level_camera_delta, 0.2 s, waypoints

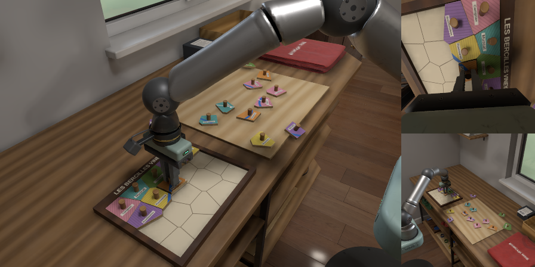R -94 516 519, -2 100 -2, -77 0 64, 13. Camera 555, -3 60 80, 100 4 0

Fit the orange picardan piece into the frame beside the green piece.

R499504499500500500487
